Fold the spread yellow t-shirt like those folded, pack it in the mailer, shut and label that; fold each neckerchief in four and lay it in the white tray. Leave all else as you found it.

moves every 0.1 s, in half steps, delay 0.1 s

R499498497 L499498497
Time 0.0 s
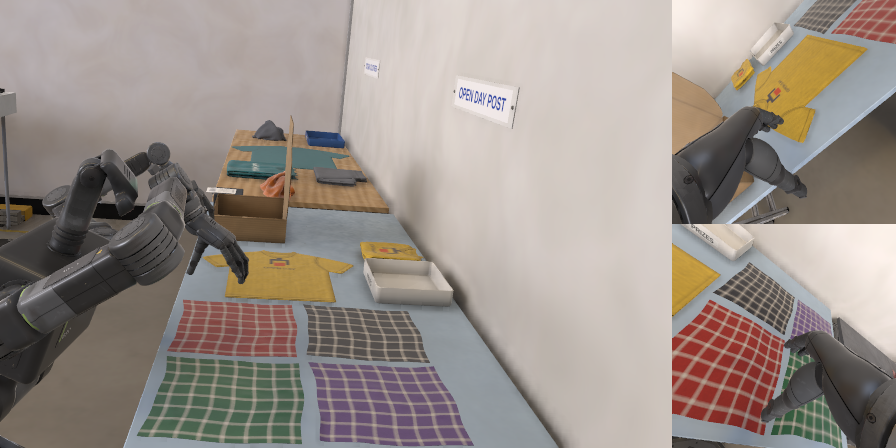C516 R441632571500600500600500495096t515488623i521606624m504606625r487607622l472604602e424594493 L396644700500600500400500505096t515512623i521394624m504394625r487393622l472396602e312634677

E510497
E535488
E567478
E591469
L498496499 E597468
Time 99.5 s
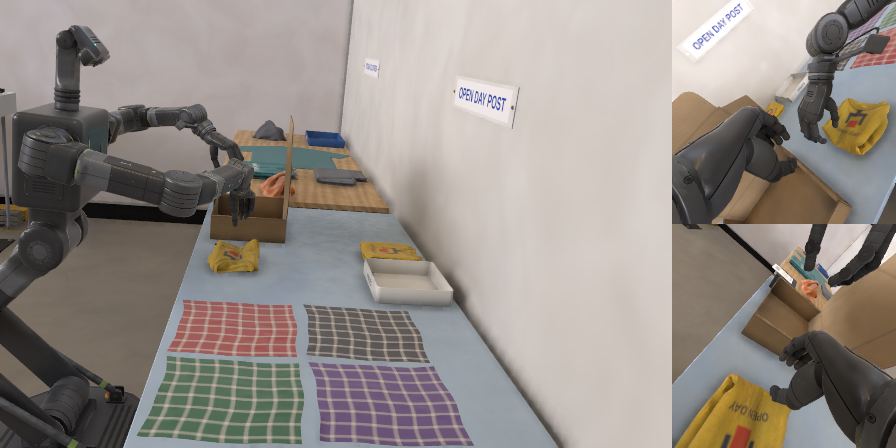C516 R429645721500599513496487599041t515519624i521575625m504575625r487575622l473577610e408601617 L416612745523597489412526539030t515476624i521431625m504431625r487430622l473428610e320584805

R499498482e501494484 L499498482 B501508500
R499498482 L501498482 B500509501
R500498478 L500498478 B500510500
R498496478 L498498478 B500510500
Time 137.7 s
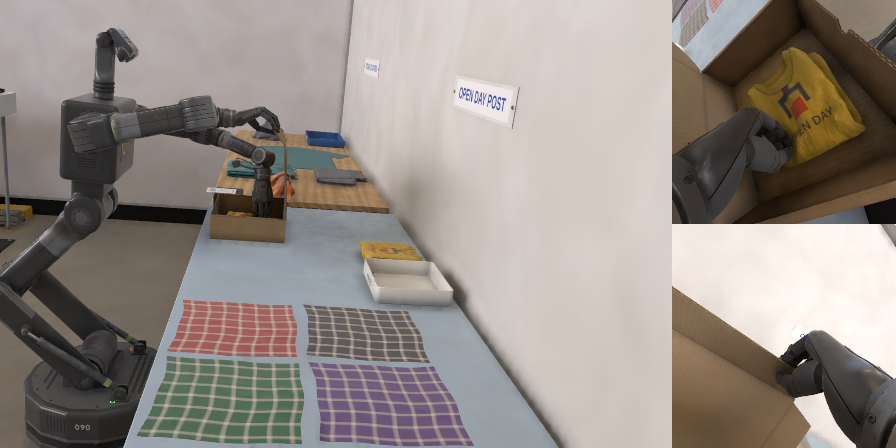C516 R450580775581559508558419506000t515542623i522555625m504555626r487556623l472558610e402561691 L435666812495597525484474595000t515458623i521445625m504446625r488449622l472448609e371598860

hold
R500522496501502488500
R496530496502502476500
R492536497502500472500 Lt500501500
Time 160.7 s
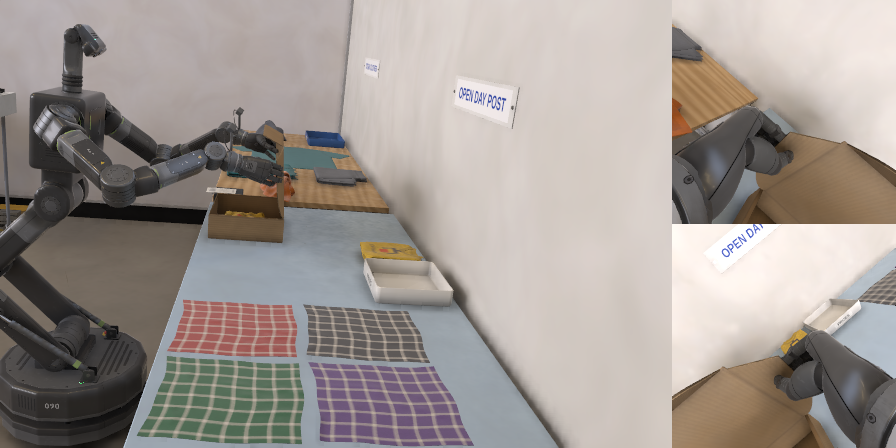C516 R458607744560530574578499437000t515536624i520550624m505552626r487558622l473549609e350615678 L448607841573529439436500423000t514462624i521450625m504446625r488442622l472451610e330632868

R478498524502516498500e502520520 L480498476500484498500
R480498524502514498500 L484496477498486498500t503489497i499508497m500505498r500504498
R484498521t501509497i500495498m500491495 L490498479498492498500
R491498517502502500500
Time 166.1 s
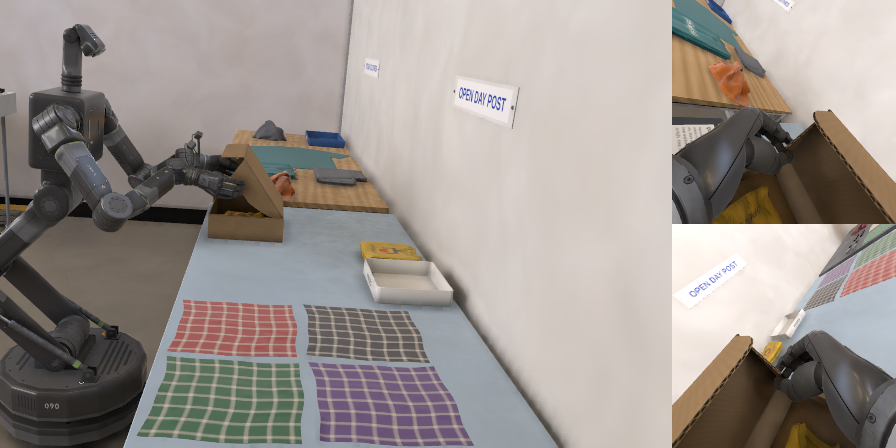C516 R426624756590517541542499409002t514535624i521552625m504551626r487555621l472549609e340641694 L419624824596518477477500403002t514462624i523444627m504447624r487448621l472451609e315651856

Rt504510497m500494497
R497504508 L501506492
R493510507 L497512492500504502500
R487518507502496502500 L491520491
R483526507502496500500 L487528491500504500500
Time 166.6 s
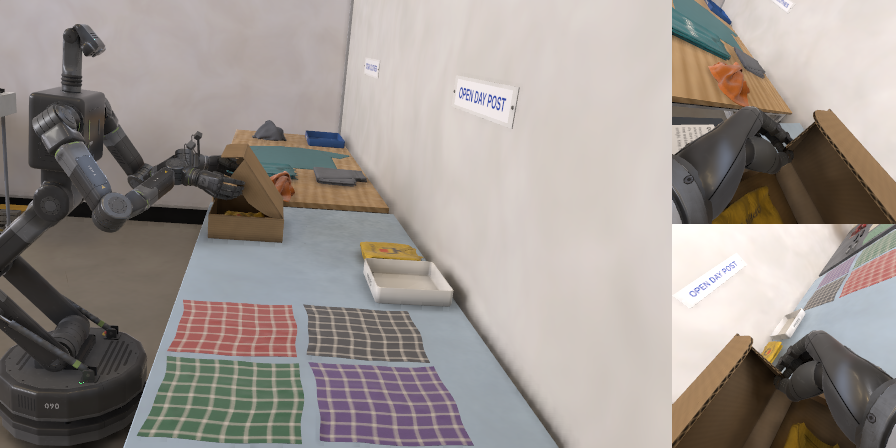C516 R426625756590517541542499409001t515535624i521552625m503550625r487555621l472549609e339641694 L419625824596517477477501403002t514462624i523444627m504447624r487449621l472451609e314651856

R483528507 L485530491
R481532506500496500500e472524504 L485534491
R483532507e469526505 L487534491498504502500t504490497i497517494r500501500
R483534507500496500500 L487536491498504500500
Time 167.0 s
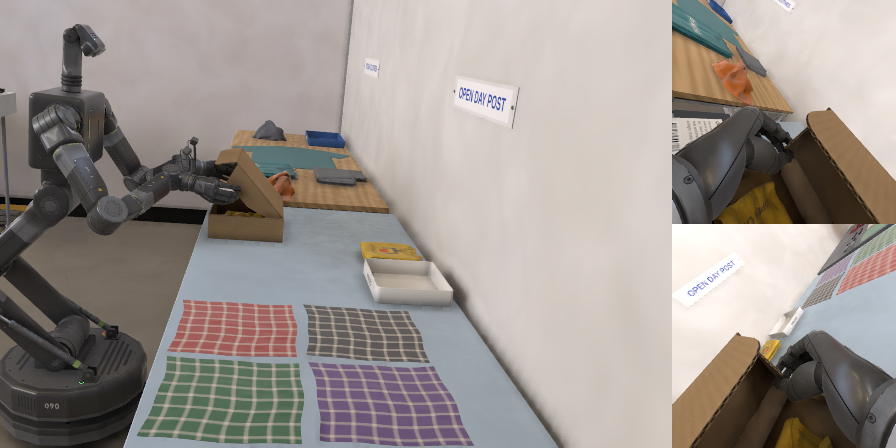C516 R423630756590516541542500409001t515535624i521552625m503550625r487555621l472549609e335644693 L416629824596516477477501403002t515462624i523444627m504447624r487449621l472451609e310654856

R485532507e474520504 L489534493
R488530505502496500500e471522506 L491532491
R490526505e473520508 L493528491500504502500
R494518505 L497518492
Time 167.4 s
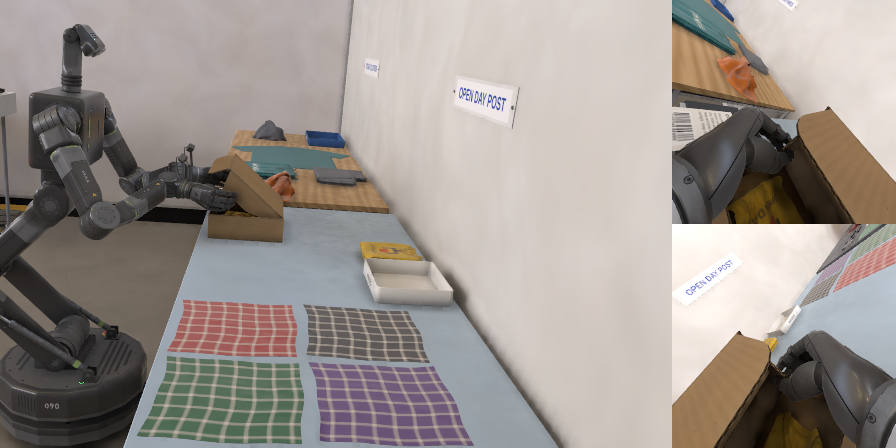C516 R420635756590515542542500409001t516535624i521552625m503550625r487555621l472549609e330649694 L413635824596514477477500403002t515462624i523444627m504447624r487450621l472451609e305656857

L499510494
Rt501510497m501496498
hold
hold
hold
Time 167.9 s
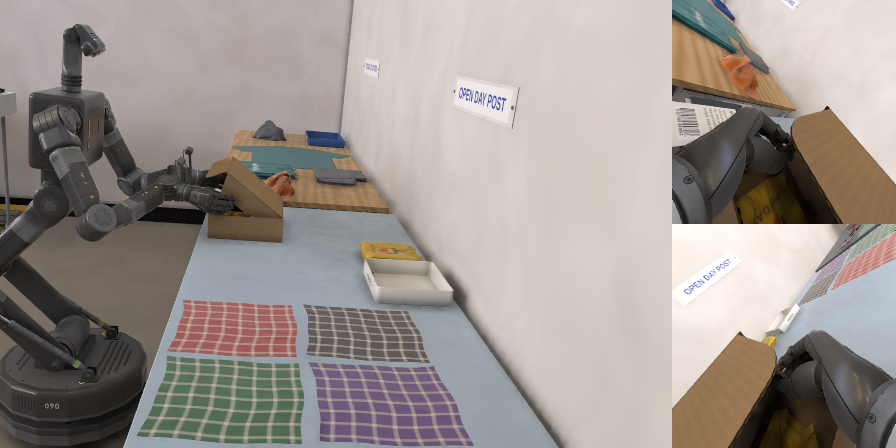C516 R419638756590515542542500409001t517535624i521552625m504550625r487555621l472549609e327650695 L412638823596514477477500403002t515462624i523444627m504447624r487450621l472451609e304656857

Rt500510497
R500500504t500505499i499495498m500498499
R500500500t500499500i500500501m499500500
R500498496i500501500m500501500r500501500l500501500
R503498494t500498500i500501500m500502500r500502500l500502500
R503498494t500498500i500501499m500502500r500503500l500503500
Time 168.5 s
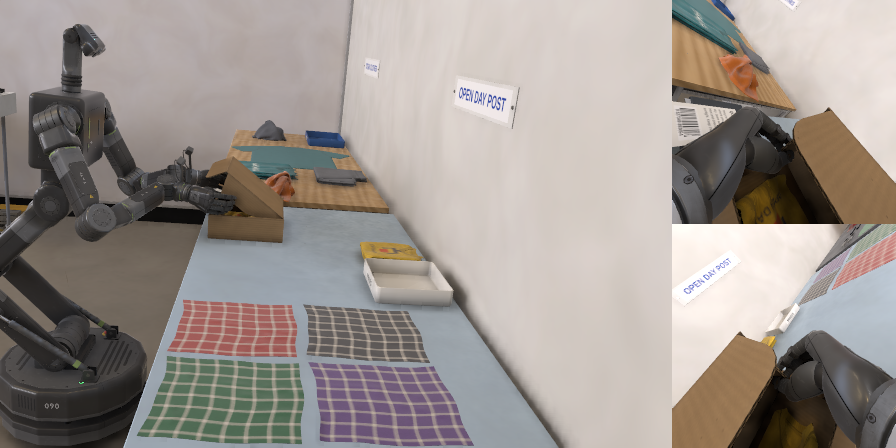C516 R419637755589515543543500410004t517533624i521554626m503551626r487555621l472549609e327650694 L412638823596514477476500403001t516462624i523445627m504447624r487450621l472451609e304656857

R503498494t500497500i500502500m500502500r500504500l500504500
R500498496500500500500t500492500i500511499m500512499r500509501l500510500 Li497517493m500502499r500501500
Rt499493500i500513499m500514499r500508501l500513500
Rt499497500i500512499m501514499
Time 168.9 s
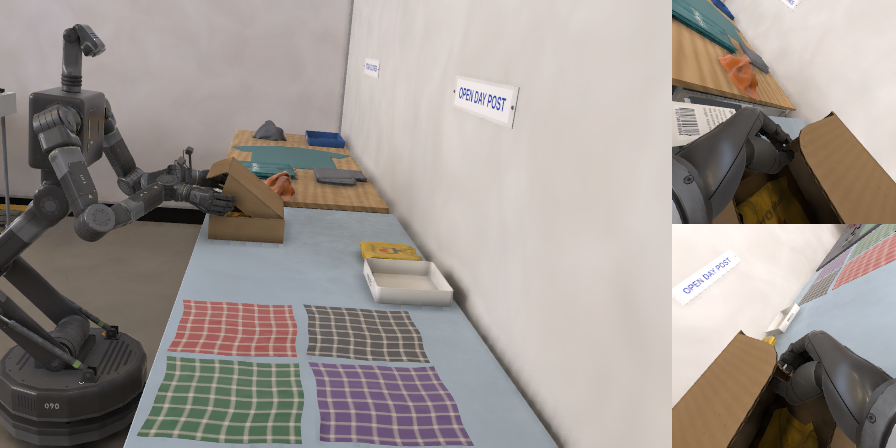C516 R420637754589515543543500410018t516528624i521562625m503560625r487563621l472557609e327649693 L412638823596514476476500403000t516462624i523446627m504448624r487450621l472451609e304656857

Rt499501500m502510499r500502500l500508500
Ri500503500r500501500l500505500
Rm501502500
Ri500498501m499497501
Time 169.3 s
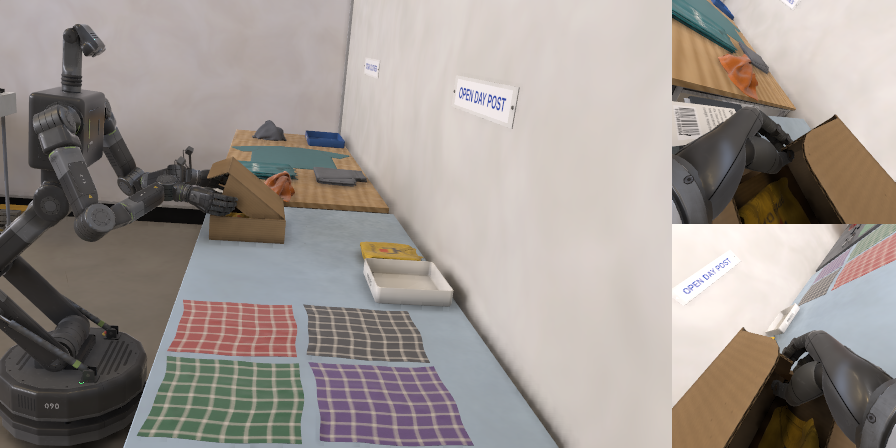C516 R419637754589515543543500410030t515527624i521572624m505573624r487566621l472568609e327650693 L412638823596515476476500403000t516462624i523447626m504447624r487450621l472451609e304656857

Ri500496501m499495501
Ri500495501m499494501
R498500500i500495500m500495500
R488498495i500495500m500495500
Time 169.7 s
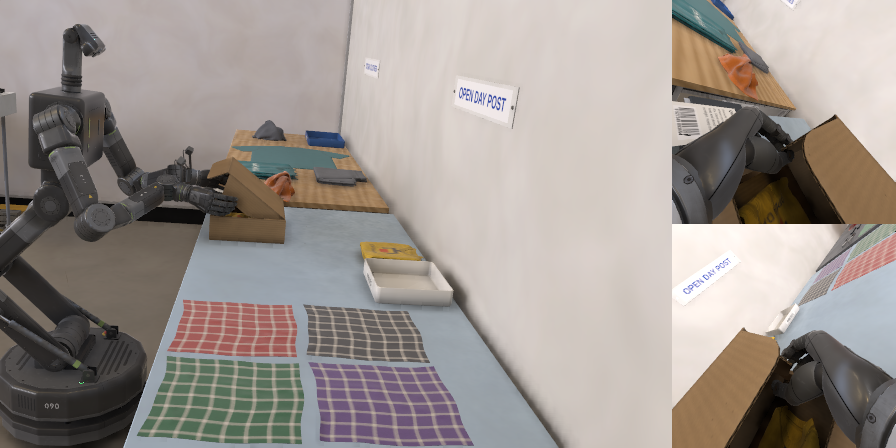C516 R419637754589515543543500410027t515527624i521569626m504568626r487567621l472568609e327650693 L412638823596515476476500403000t516462624i523447626m504447624r487450621l472451609e304656857

R475498490i500496499
R455494482498498500500i500496499
R442492477496496500500m500498499e468496457 Lt502489496m500501500r500501500
R434486474492494499500e466490447
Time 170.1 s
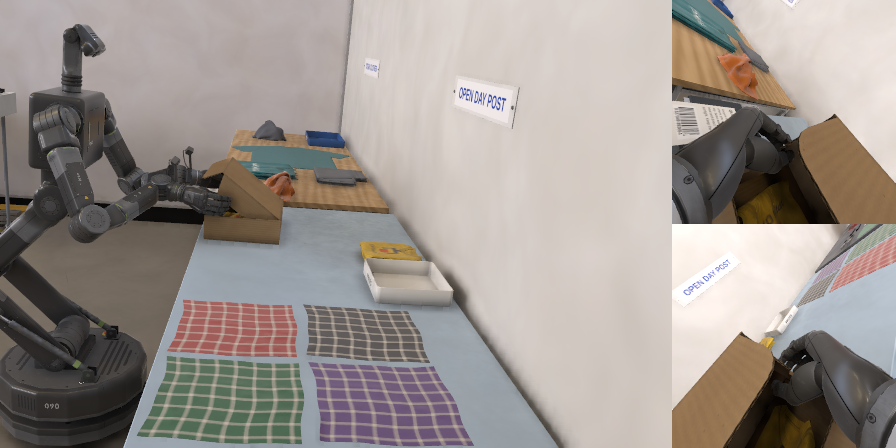C516 R414637751589515543544500410023t515527624i521566625m504565626r487567621l472568609e324650690 L413638823596515476475500403000t516462624i523448626m504448624r487451621l472451609e304656857

R434484476490492501500m500500499e467484445
R444480477488488501500i500501500m500502500e471478441
R458478476484482503500
R472476474480478502500i500502500
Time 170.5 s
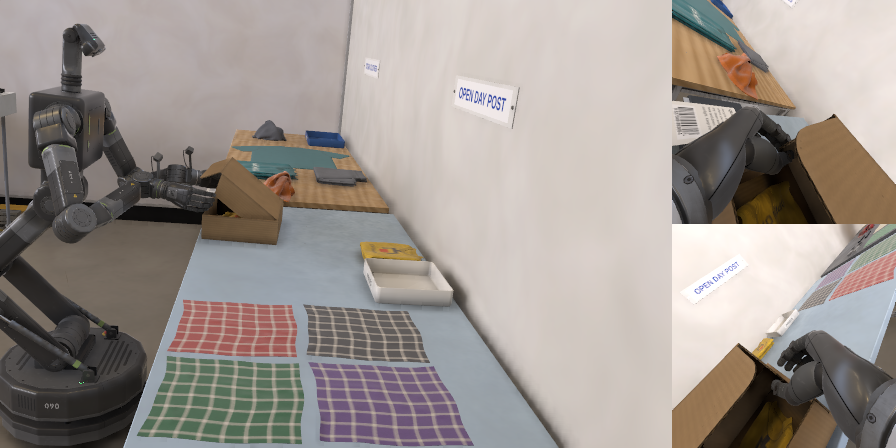C516 R401634747586519548550494414023t515527624i521565625m504565625r487567621l472568609e318647679 L413638823596515475475500403000t516462624i523448626m504448624r487451621l472451609e304656857

R480472472476476502500
R484470475476474502500
R486468477474474504500
R490466481474474504500
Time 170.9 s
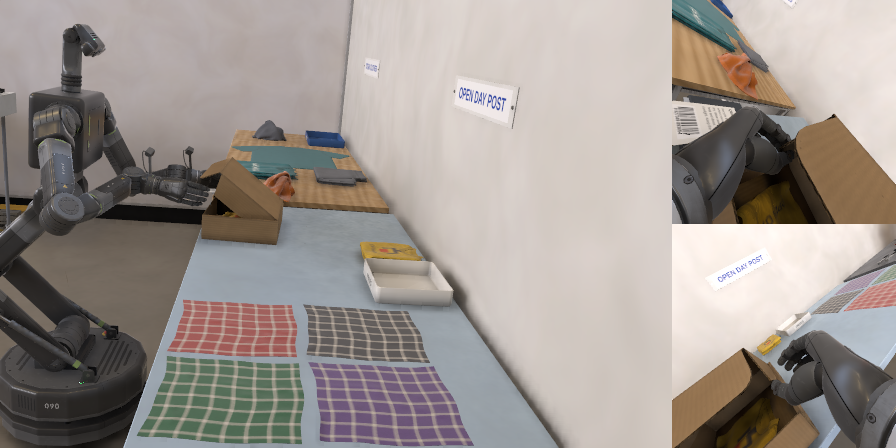C516 R397629742576529558564481425024t515527624i521567625m504566625r487567621l472568609e315636664 L413638822596515475475500403000t516462624i523448626m504448624r487451621l472451609e304656857

R495466486474474504500
R499466492476474504500
R500468496476474502500
R504464500476474502500
